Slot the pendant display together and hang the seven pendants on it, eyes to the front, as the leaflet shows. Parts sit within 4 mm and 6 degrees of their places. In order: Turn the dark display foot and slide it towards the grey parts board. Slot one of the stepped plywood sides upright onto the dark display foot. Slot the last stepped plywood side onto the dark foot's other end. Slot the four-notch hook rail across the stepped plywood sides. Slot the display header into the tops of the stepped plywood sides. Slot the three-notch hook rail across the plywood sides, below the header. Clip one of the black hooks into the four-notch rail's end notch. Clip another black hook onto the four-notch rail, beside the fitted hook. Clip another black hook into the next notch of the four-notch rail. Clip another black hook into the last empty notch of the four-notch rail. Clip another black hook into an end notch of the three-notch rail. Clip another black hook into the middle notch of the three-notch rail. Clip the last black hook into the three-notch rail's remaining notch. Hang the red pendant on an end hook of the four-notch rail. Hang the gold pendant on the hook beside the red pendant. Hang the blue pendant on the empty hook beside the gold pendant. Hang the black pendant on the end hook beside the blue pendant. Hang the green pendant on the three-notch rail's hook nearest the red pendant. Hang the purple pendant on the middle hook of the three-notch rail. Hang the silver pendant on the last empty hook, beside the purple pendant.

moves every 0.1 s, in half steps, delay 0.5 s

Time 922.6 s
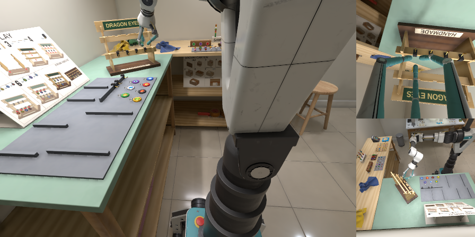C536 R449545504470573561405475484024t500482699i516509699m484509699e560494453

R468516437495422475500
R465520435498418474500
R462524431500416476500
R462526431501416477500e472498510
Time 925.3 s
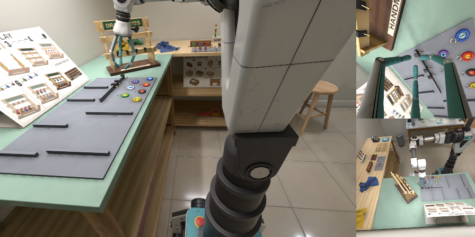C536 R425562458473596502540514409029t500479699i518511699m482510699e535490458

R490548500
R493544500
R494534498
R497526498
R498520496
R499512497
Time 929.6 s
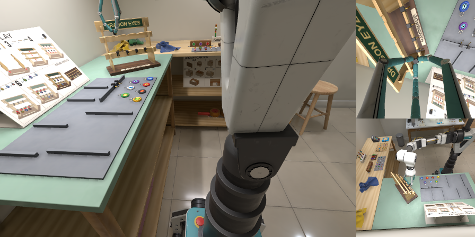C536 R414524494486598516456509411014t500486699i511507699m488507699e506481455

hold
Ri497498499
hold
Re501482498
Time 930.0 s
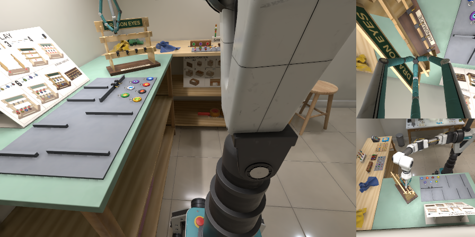C536 R412526502492597521445513417014t500486699i512507699m488507699e498479453

Re501482498
Re501482498
Re501482498
Re501482498
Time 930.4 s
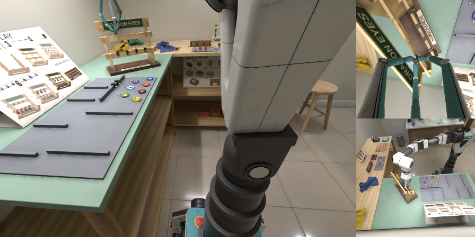C536 R412526502492597521445513418015t500486699i512507699m488507699e498479453

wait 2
R502498497498496506500
R504500498497492512500
R507502497496490517500
R507506497495490518500
R505512496
R502518497497496508500
R502520497
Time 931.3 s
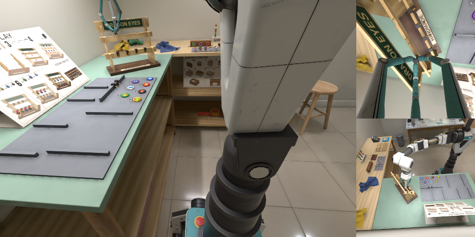C536 R412526502490597520446512417015t500486699i512506699m488507699e499480453

R502520497
R504514498
hold
Rm503496499
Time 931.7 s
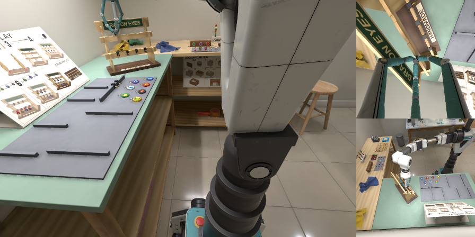C536 R412528502482597518449506414015t500486699i512506699m488507699e505482455

hold
hold
Rt500501500i498499499m502499499
Rt500501500i500501500m500501500
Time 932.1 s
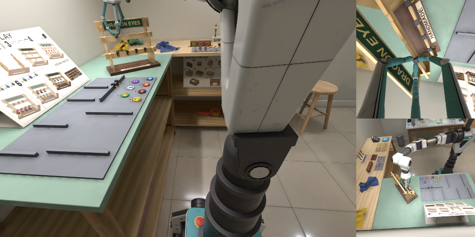C536 R412531502481597517449505414015t500486699i512507699m488507699e506483456

Rt500499500i501501500m499501500
Rt500498500i502501500m499501500
Rt500497500i502501500m498501500
Rt500497500i503501500m497501500
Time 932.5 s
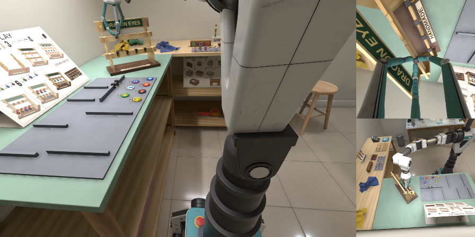C536 R412531502481597517449505414015t500486699i512507699m488506699e506483456

Rt500497500
Ri503501500m498501500
Ri502501500m498501500
hold
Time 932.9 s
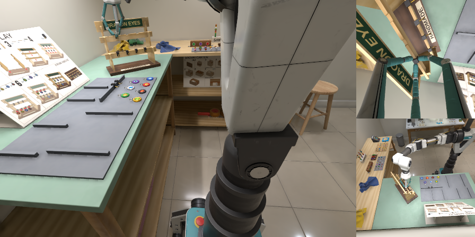C536 R412532502481597517449505414019t500484699i514508699m486508699e506483456

Rt500499501i501501500m499501500
hold
hold
R501494496
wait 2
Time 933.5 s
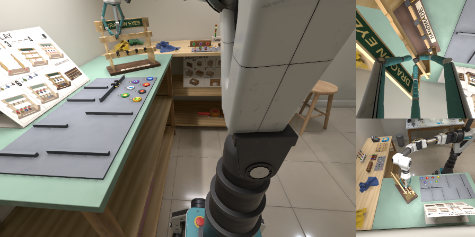C536 R412532502481597517449505414028t500480700i518510699m482510700e506483456

R503488495
R507472493
R511460491
R512454489
R510460490
hold
R503486495
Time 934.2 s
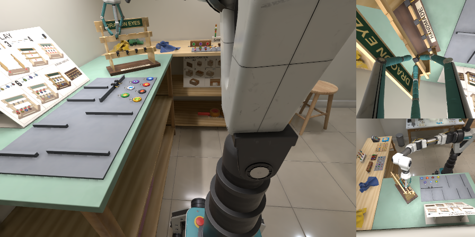C536 R412531502481597517449505414028t500480700i518510699m482510700e506483456

hold
hold
hold
R506492480500492500500
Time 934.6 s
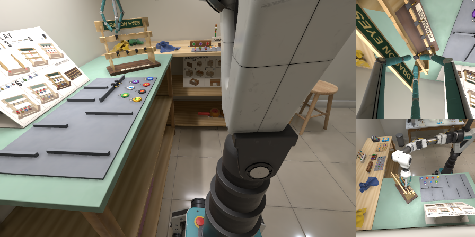C536 R413525501481597517449505414028t500480700i518510699m482510700e506482455

R511492462501484498500
R516502434501470498500
R518520406502458497500
R520550378502446497500
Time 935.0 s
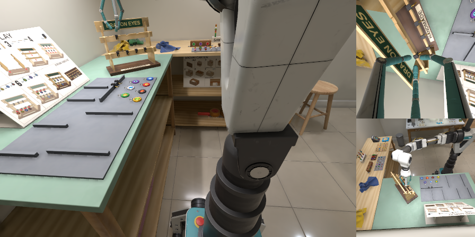C536 R413524501481597517449505414028t500480700i518510699m482510700e506482455

R523576356501436496500
R525598343502432497500
R528608338502430497500
R531614337504430498500
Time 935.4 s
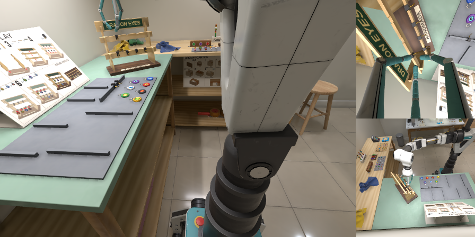C536 R414525493480597516460506409028t500480700i518510699m482510700e511483457

R532614340504432501500
R531606354503436502500
R529592372503444502500
R524570400503458502500
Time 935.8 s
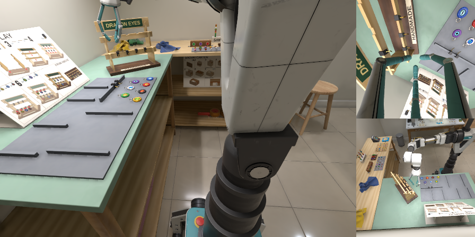C536 R417538470477597511493510401028t500480700i518510699m482510700e521487458

R518548428501470503500
R512528457499482502500
R506512477
R504504491500496500500
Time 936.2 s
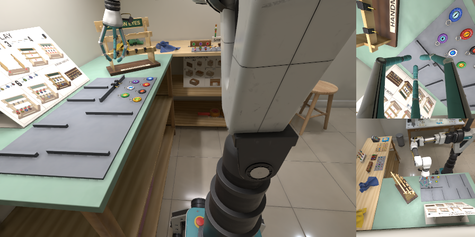C536 R422555447474596505528513405028t500480700i518510699m482510700e528489459

hold
hold
hold
hold
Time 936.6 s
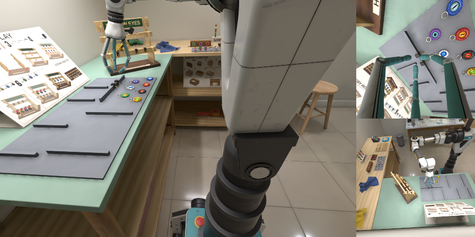C536 R424562438473596502540514409028t500480700i518510699m482510700e530490459

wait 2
R497516498
R491536499
R488550499
R488552499
R491544499
R496534499
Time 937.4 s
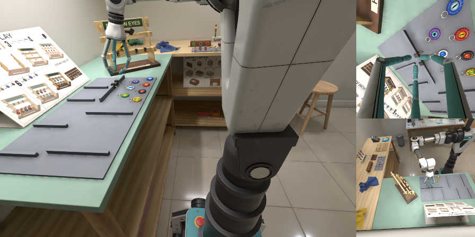C536 R424562438473596502540514410028t500480700i518510699m482510700e530490459

R498522499
hold
hold
Rt500503500i498499501m503499500
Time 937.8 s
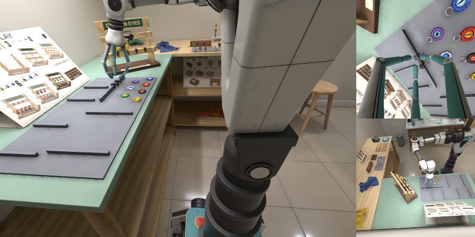C536 R422570438473596502540514410028t500480700i518510699m482510700e527491459

Rt500506500i497498501m504498500
Rt500506500i496498500m504497500
Rt500501500i499500500m501499500
Rt500505498i493496498m506496498
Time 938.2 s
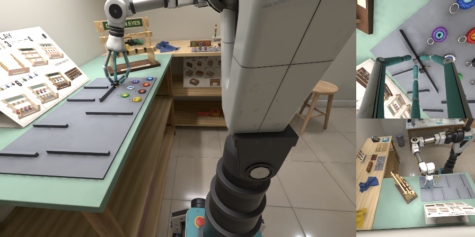C536 R421573439473596502540514410028t500480700i517510699m482510700e527491459

Rt500506498i492496498m507496498
R501496498i494497498m506497498
R501492498
R501484498t500503499i497498499
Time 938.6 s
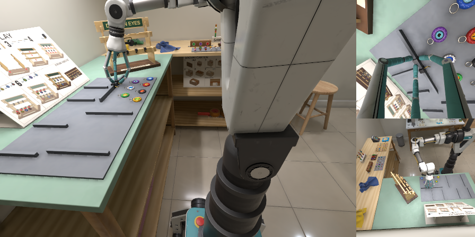C536 R421573439473596502540514410019t500485700i515508700m486508700e527491459

R499466497
R499450497i496498499m504496498
R499444497
R501450498
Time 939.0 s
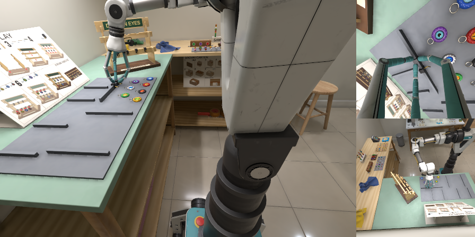C536 R421573439473596502540514410014t500487699i512507699m488507699e527491459

R502464497
hold
hold
hold
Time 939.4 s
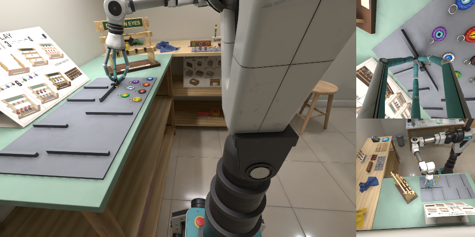C536 R421569439473596502540514410014t500487699i512507699m488507699e527491459

hold
R503484514500506500500
R503470531498514499500
R502448557497524498500
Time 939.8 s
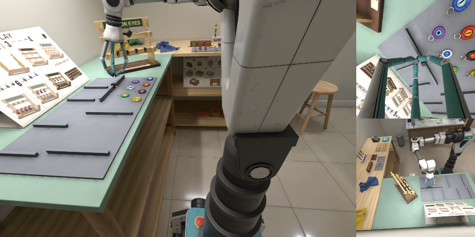C536 R421564438473596502540514410014t500487699i512507699m487507699e527490459

R504428580497534498500
R504410607496546499500
R508394624496554499500
R511386636494558501500
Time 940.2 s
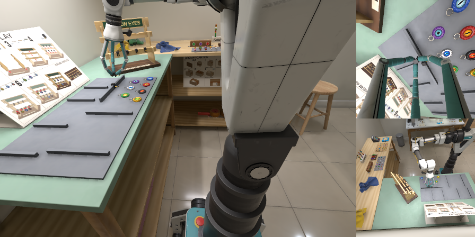C536 R421562440473596503538514409014t500487699i512507699m487507699e528490459

R512382642493560503500
R515384645495562504500
R517390649497562505500
R517406652497562501500t500504499i496497498m505496498
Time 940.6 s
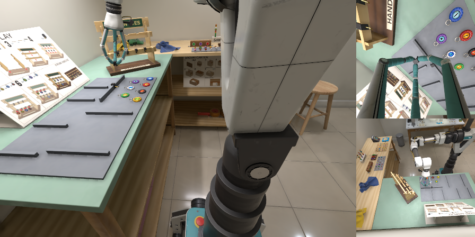C536 R421550455475597506518511402014t500487699i512507699m487507699e528489459

R515424653499560494500i495496498m506496498
R509456639501554488500
R504484619502546482500i495497499e404478485
R501504588502534482500t500505499i495498499e414478485
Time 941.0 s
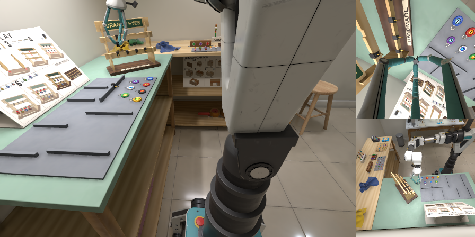C536 R423533479476596511486507401014t500487699i512507699m487507699e526487458

R501510559503524485500
R502508533
Rt500503499i497498499m504497499
hold
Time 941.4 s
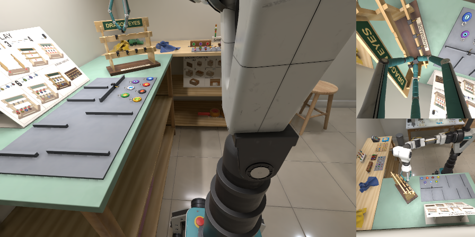C536 R425524502484598515457507410014t500487699i512506699m488507699e514485457

hold
hold
hold
hold
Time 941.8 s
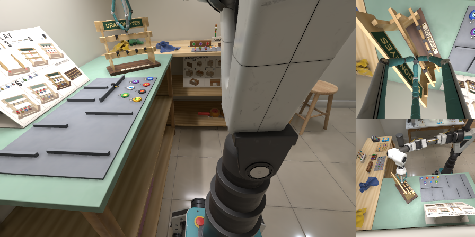C536 R425526510492598517449510415014t500487699i511507699m487507699e506483455

hold
hold
R502504494503502499500
R502510489504504501500
R502518489
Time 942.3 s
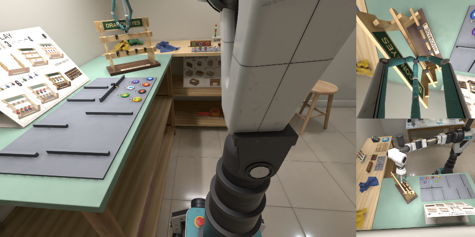C536 R425526510492598517449511415014t500487699i511507699m487507699e506483455

R503520492
R502520494
R502520497
hold
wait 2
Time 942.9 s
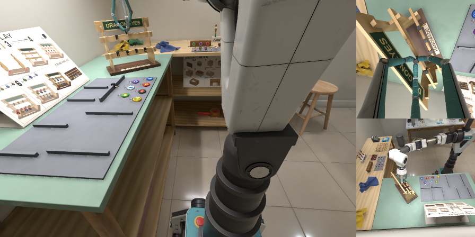C536 R425528510492598519447513416014t500487699i511507699m487507699e508484456

R502498497
hold
hold
Ri498499499
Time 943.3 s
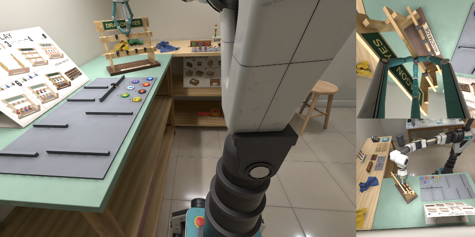C536 R425531509492598519447513416014t500487699i511507699m487507699e508485456

Rt500501499i499499499m502499499
Rt500499500i501500500m499500500
Rt500499500m499501500
Rt500498500i501501500m498501500
Rt500498500i502501500m498501500
Rt500496500i504502500m497502500
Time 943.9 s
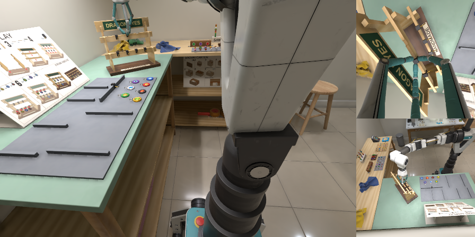C536 R425531509492598519447512416015t500487699i512507699m487507699e508485456

Rt500495500i504502500
hold
hold
hold
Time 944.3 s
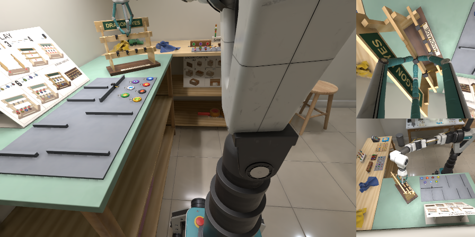C536 R425531509492598519447512416018t500485699i513507699m485508699e508485456

hold
hold
R502494497
hold
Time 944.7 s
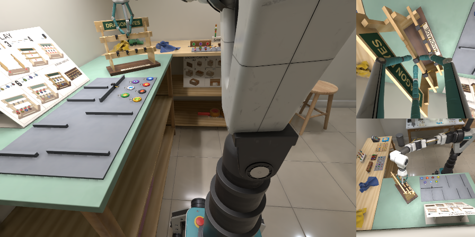C536 R425531509492598519447512416027t500480699i517510699m483510699e508485456

hold
hold
R502484494
R504470491
R505458489
R506454487
R505462489
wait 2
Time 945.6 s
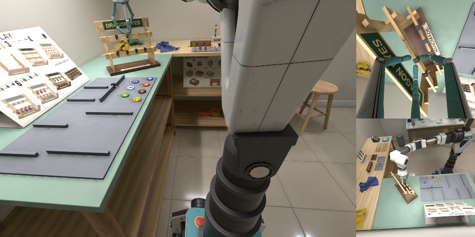C536 R425530509492598519447512416027t500480699i517510699m483510699e508484456

hold
hold
R501494484502494504500
R500494468504488508500
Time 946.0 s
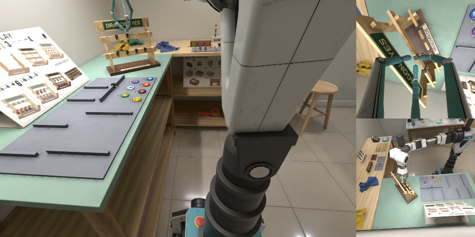C536 R426525508492598519447512416027t500480699i517510699m483510699e508483456

R499500441505476513500
R498510411507464514500
R498532375505452513500
R497554345503444509500
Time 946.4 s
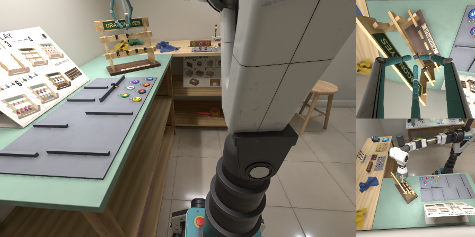C536 R426524508492598519448512416027t500480699i517510699m483510699e508483456

R496574328502440504500
R496586321501438498500
R499594320499438497500
R501596321498438496500
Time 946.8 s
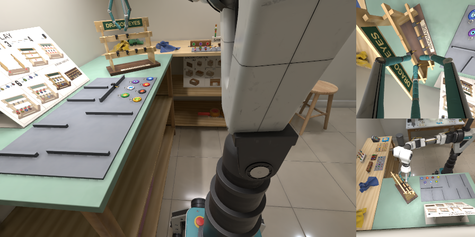C536 R424525497482596521461513409027t500480699i517510699m483510699e519486458

R503598325498440496500
R502596330498442496500
R502588341498446496500
R503578361497452498500
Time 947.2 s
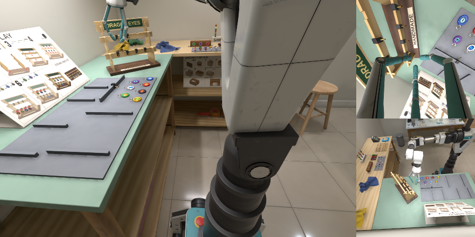C536 R423538470475595517492515401027t500480699i517510699m483510699e528488459

R504558391498462499500
R504542423498474499500
R504524452498484499500
R502510475
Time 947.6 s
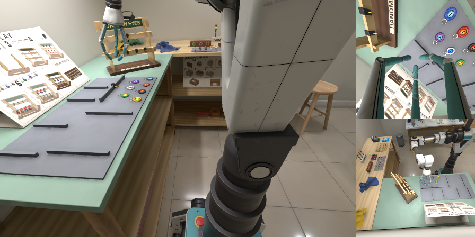C536 R423553444473596508523515404027t500480699i517510699m483510699e529489459

hold
hold
hold
hold
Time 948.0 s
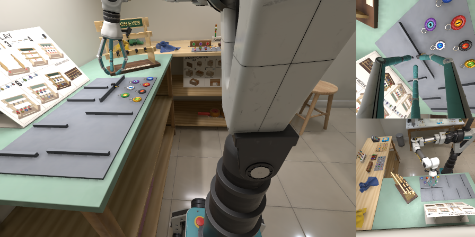C536 R423561429473596503539514409027t500480699i517510699m483510699e526490458

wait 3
R498510499
R494524501501500503500
R490540500
R489548502
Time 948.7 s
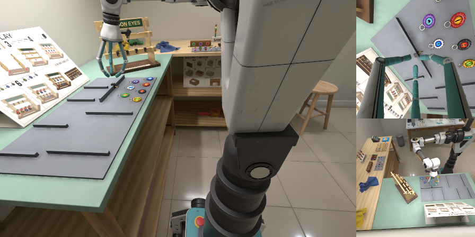C536 R423562428473596502540513409027t500480699i517510699m483510699e525491458

R490544500
R493536500
R497528498
R497520498
R499512497
